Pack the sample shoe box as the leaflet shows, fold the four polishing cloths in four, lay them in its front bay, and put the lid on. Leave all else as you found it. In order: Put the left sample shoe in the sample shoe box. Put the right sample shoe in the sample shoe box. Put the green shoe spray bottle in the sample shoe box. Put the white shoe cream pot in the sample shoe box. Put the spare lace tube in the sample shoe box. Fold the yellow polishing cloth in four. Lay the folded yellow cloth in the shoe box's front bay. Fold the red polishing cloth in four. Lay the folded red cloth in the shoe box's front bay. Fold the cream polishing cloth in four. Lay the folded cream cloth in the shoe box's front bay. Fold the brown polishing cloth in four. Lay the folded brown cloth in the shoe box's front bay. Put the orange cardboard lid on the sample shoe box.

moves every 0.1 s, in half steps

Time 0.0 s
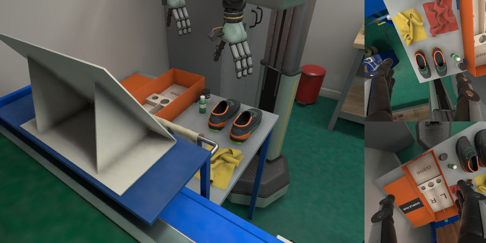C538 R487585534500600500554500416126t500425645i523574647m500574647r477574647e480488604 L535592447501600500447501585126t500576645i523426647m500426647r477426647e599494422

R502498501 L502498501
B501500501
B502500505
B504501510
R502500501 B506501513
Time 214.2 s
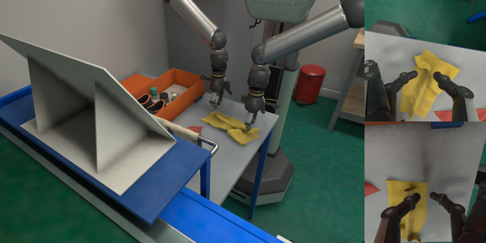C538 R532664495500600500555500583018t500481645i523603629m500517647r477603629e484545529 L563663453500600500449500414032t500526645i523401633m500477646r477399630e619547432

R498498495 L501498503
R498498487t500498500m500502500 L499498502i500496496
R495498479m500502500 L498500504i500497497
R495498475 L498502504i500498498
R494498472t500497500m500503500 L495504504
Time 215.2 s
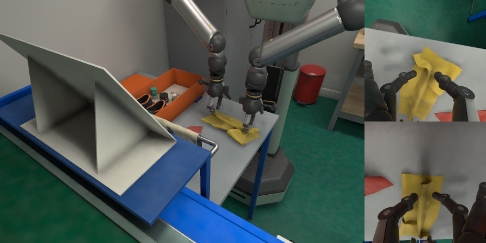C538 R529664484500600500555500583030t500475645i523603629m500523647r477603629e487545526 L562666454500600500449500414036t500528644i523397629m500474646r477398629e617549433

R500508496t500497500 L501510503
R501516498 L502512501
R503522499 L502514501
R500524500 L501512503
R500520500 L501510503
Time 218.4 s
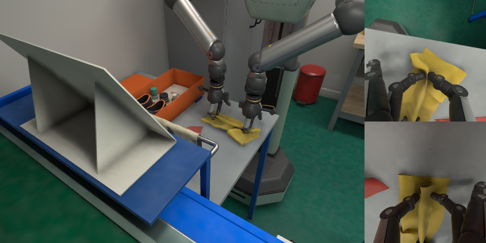C538 R529671483500600500555500583020t500480644i523600632m500517646r477599632e489551524 L562671454500600500449500414002t500513643i523408638m500494643r477406636e616552434

Ri500502498m500498500r500503497 Lm500498502
Rt500500501i500503497m500502502 Li500498499m500498501r500501501
Rt500501500m500499500 Li500497497m500498501
Rt500505499i500501499m500493498r500502498 Lt500501501i500496497m500497501r500497497
Rt500502500i500504497m500498500r500504496 Lt500502501i500495496m500496501r500492494
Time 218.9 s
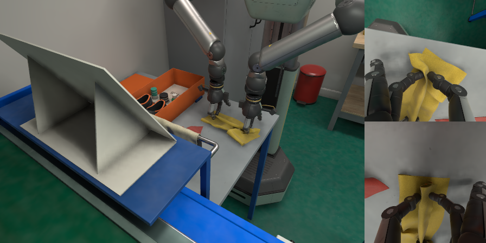C538 R529671483500600500555500583013t500483644i523598633m500513645r477598633e489551524 L562671454500600500449500414006t500514644i523408638m500490645r477409638e616552434

Rt500502500m500498500r500504496 Lt500502501i500489491m500495501r500491493
Rt500504499i500502498m500494499r500502498 Lt500502501r500490492
Rt500500501i500502498m500500501r500505496 Lm500498501r500493494
Rt500503499i500499500m500496499r500504497 Lt500499501m500500501
Rt500506498i500495504m500492497r500501499 Lt500499500m500501500
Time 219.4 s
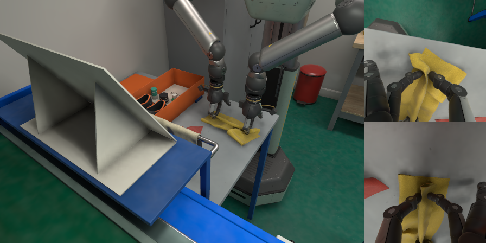C538 R529671483500600500555500583007t500486644i523601631m500510645r477600631e489551524 L562671454500600500449500414012t500515645i523401632m500486647r477398630e616552434

Rt500508497i500494505m500489495r500495504 Lt500495498i500498498m500506498r500501501
Rt500507498i500494505r500494505 Lt500498500i500497497m500502500r500500499
Ri500494505m500493497r500494505 Lt500497499i500497498m500503499r500501500
Ri500493505r500493505 Lt500500501i500496496m500499501r500499499
Rt500506498i500493504 Lt500497501i500497497m500502501
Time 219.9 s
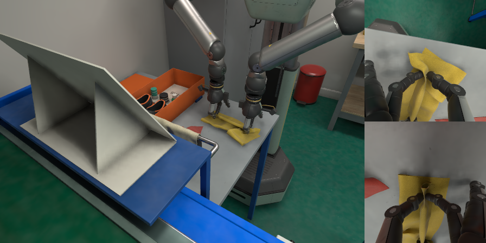C538 R529671483500600500555500583001t500489644i523591638m500507644r477591638e489551524 L562671454500600500449500414006t500512645i523399630m500489646r477401632e616552434

Ri500493504m500492497 Lt500496501m500503501
Ri500493504r500497502 Lt500495500m500504500
Ri500493504r500497502 Lt500494500m500505500
Ri500493504r500497502 Lt500494500m500506500
Lt500493499m500507499
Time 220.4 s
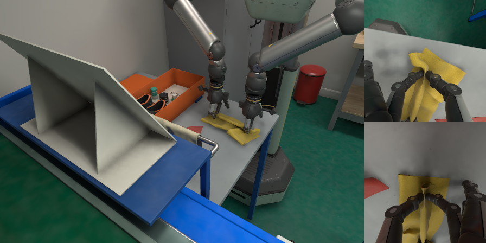C538 R529671483500600500555500583000t500489644i523581644m500507645r477587641e489551524 L562671454500600500449500414000t500509647i523398629m500491648r477400631e616552434

Ri500497501 Lt500496498m500505498
Lt500491496i500501501m500511495r500499499
Ri500499500 Lt500488495i500506505m500516493r500502502
Ri500499500 Lt500487494m500518492r500506505
Li500506505r500507506
Li500506505r500507505
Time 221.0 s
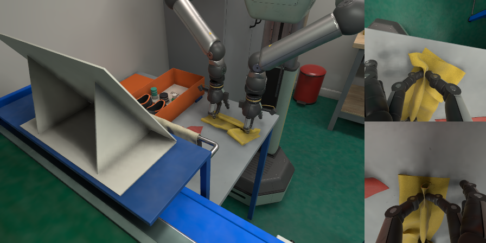C538 R529671483500600500555500583000t500489644i523577645m500507645r477586642e489551524 L562671454500600500449500414000t500508647i523404635m500491648r477406636e616552434

Li500507505r500506504
Li500507505r500505503
Li500507504r500506504
Li500507504r500506504
Li500506503
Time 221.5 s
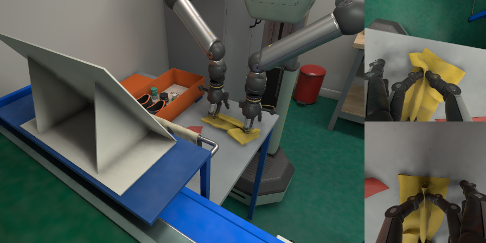C538 R529671483500600500555500583000t500489644i523577645m500507645r477586642e489551524 L562671454500600500449500414000t500508647i523415642m500491648r477414642e616552434

Li500506503r500502501
Li500505503r500500499
Li500505502r500499499
Lr500502501
R502496501 Lr500504502
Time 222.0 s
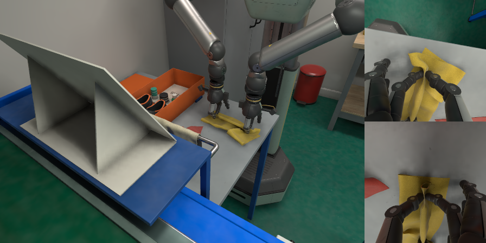C538 R529671483500600500555500583000t500489644i523577645m500507645r477586642e489551524 L562671454500600500449500414000t500508647i523422645m500491648r477416643e616552434

R500490500e502490496 L500492500
R499484497 L496484498
R497476494 L494476495r500502501
R494468490 L494472495r500502501e494476499
R490466488500498500500 L491470491r500502501e494474499
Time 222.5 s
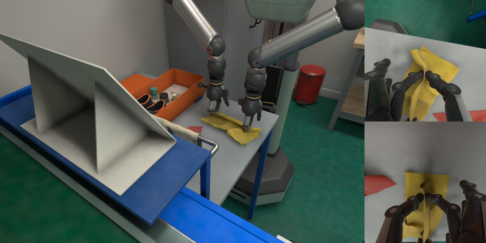C538 R528665481500600500555500583000t500489644i523577645m500507645r477586642e489547524 L560666452500600500449500414000t500508647i523422645m500491648r477421645e616548433

R490470488 L489472487e496484500
R490480486 L485480485
R490488481 L486488484r500501500
R490494481 L484494483
R488496480 L482496479
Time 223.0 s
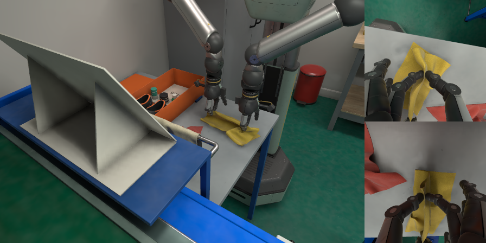C538 R525662476500600500554500584000t500489644i523577645m500507645r477586642e489543524 L556662447500600500449500414000t500508647i523422645m500491648r477422645e614546434

R487498477 L480498478
R488498476 L480498478
R488498476 L478498477
R486498475 L477498475
R488498476 L477498475
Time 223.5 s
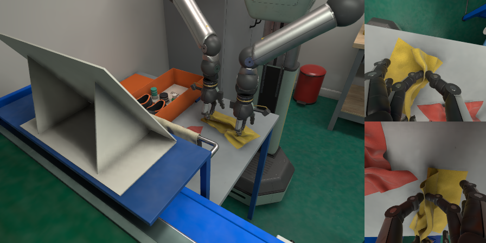C538 R521662469500600500554500584000t500489644i523577645m500507645r477586642e491544521 L550662440500600500449500414000t500508647i523422645m500491648r477422645e610546436

R490498477 L478498477
R491498482 L482500482
R495498488499500502500 L489498487
R498498495t500506498
L500498500
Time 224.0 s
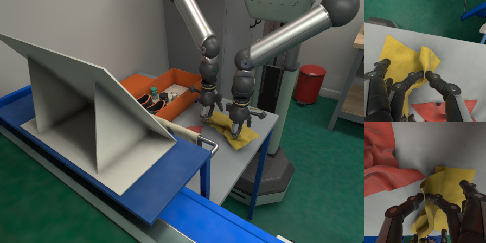C538 R519662465500600500554500584000t500489644i523577645m500507645r477586642e493544519 L546662436500600500449500414000t500508647i523422645m500491648r477422645e607547437

hold
hold
Rm500491496
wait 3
Lt500492496i500493497m500513494r500493496
Lt500498498i500483491m500505497r500483491
Lt500503498i500477485m500500498r500482489
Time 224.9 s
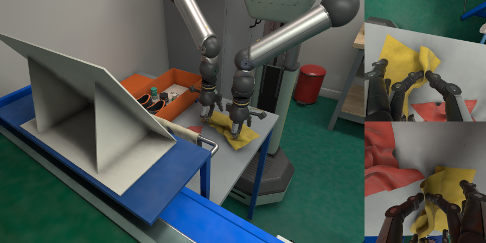C538 R519662465500600500554501584000t500489644i523577645m500507645r477586642e493544519 L546662436500600500449500414000t500509646i523415642m500491648r477415641e607547437

Lm500499499r500487491
Lt500503499m500500499r500491492
Ri500501500m500491497r500501499 Lm500499499r500490492
Rt500504498i500508497m500495498r500505496 Lt500504500m500497500
Rt500499500i500517491m500501500r500512491 Lt500503500
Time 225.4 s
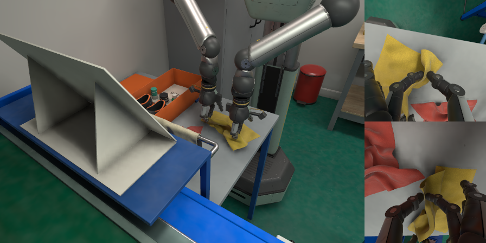C538 R519662465500600500554501584000t500489644i523580644m500507645r477587641e493544519 L546662436500600500449500414005t500512645i523398629m500490646r477400631e607547437

Rt500497501i500522485m500505502r500515489 Lr500497497
Rt500496501m500507502r500512491 Lt500502500m500498500
Rt500494501i500510492m500509502 Lt500504500m500495500
Rm500506500 Lm500496500r500497497
Rm500503500
